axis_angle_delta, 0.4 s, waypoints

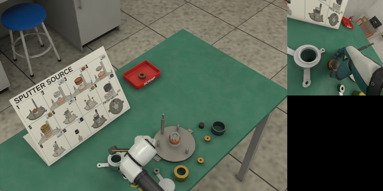R 577 -300 22, 0 0 -100, 71 -70 0, 45, tips 15 17 124, 24 77 125, 6 78 125, -10 40 66, -22 39 59. Base. Camera 35 178 1166, 50 -45 -74, -68 -73 -1

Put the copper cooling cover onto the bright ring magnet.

position: 0.0 0.0 -0.3; rotation: -0.13 -0.98 -0.17 0.1; gripper: 2.6; thumb: 0.0 0.6 0.0; index: -0.1 -0.5 0.0; middle: 0.0 -0.4 0.0; ring: 0.0 0.0 -0.1; little: 0.0 0.0 0.0
base: 0.0 0.0 0.0
